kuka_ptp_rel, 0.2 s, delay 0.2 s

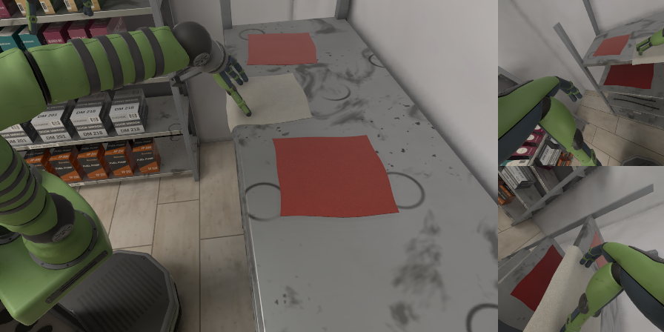R joints -3 -9 -16 103 6 39 -80, 558 -453 1315, 39 -33 -86, 70 71 5, 118, tips 15 -28 141, 24 111 144, 6 110 144. L joints -80 13 -16 77 -38 90 58, 354 -70 1487, 0 0 -100, -100 0 0, 118, tips 15 27 141, 23 -110 144, 6 -110 144. Torso joints 527. Camera 45 -899 1765, 52 45 -72, 62 -78 -4

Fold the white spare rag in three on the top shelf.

; hold
